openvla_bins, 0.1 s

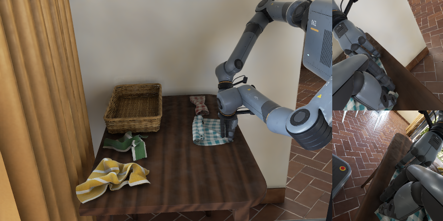R 273 45 1451, 3 91 40, -9 40 -91, 5, tips 16 31 124, 24 53 125, 6 53 125, -13 56 121. L 255 100 1326, 4 92 40, -15 40 -90, 8, tips 16 -29 124, 24 -53 125, 6 -54 125, -13 -50 121. Base. Camera 648, -4 -92 -40

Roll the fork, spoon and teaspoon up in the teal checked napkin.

128 127 127 128 128 128 1 129 129 128 128 128 128 128 127 127 128 127 128 127 127 128 128 128 128 0 128 127 129 128 129 128 128 129 128 128 128 128 128 128 128
